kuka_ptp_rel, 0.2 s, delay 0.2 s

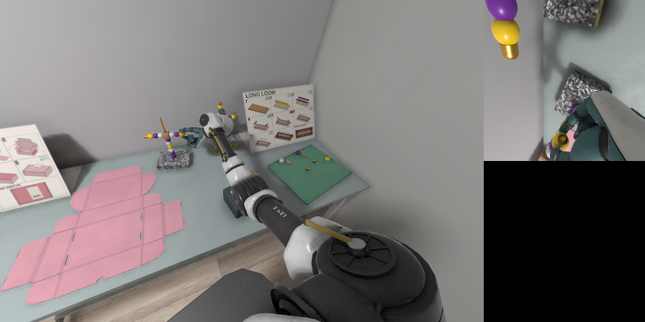R joints 52 11 63 44 -70 125, 753 -211 172, 70 71 2, 13 -11 -99, 11, tips 15 28 125, 15 64 126, 6 43 73, -10 40 65, -21 39 59. Torso joints 305. Base. Head -35 41. Camera 94 -52 628, 56 -43 -70, -58 -81 4

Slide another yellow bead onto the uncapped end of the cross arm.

GRIP(20.3)
SET_thumb({thumb_x 0.0, thumb_y -1.5, thumb_z 0.0})
SET_index({index_x 0.1, index_y 2.0, index_z 0.0})
SET_middle({middle_x 0.4, middle_y -0.1, middle_z 1.2})
SET_little({little_x 0.4, little_y -0.1, little_z 1.3})
